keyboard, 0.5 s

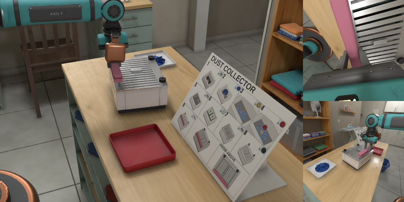R -144 614 1235, 0 100 0, 98 0 22, 31. Camera 775, 0 54 84, 100 -1 0

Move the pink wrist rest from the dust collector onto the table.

> a66 f57 s39 q5 x31
